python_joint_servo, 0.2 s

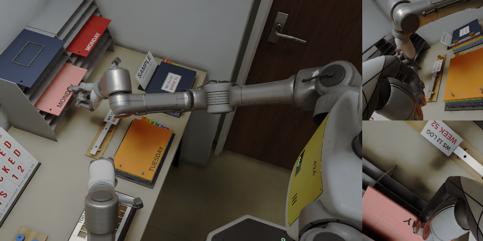R joints 47 15 -29 76 10 -74 -141, 863 -153 169, 98 0 -17, -17 0 -98, 0, tips 18 46 133, 18 59 135, 7 48 71, -11 45 62. L joints 82 62 -110 106 -12 -1 98, 619 90 160, 13 -23 -96, -49 83 -27, 0, tips 25 -67 94, 24 -58 110, 6 -43 69, -11 -41 63. Torso joints 776. Base. Camera 346 483 1128, 12 -56 -82, -95 -31 8
right.servo_j([0.823, 0.257, -0.510, 1.334, 0.182, -1.291, -2.464])
right.gripper.move(0.000)
right.move_thumb(0.018, 0.046, 0.133)
right.move_index(0.018, 0.059, 0.135)
right.move_middle(0.007, 0.048, 0.071)
right.move_ring(-0.011, 0.045, 0.062)
left.servo_j([1.435, 1.080, -1.911, 1.857, -0.211, -0.014, 1.718])
left.gripper.move(0.000)
left.move_thumb(0.025, -0.067, 0.094)
left.move_index(0.024, -0.058, 0.110)
left.move_middle(0.006, -0.043, 0.069)
left.move_ring(-0.011, -0.041, 0.063)
torso.move(0.776)
base.move(0.000, 0.000, 0.000)

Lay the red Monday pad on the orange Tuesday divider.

right.servo_j([0.682, 0.265, -0.518, 1.547, 0.051, -1.298, -2.423])
right.move_thumb(0.023, 0.085, 0.110)
right.move_index(0.027, 0.018, 0.108)
right.move_middle(0.007, 0.049, 0.068)
right.move_ring(-0.011, 0.045, 0.061)
left.servo_j([1.434, 1.081, -1.911, 1.858, -0.211, -0.016, 1.718])
left.move_thumb(0.023, -0.063, 0.105)
left.move_index(0.023, -0.050, 0.075)
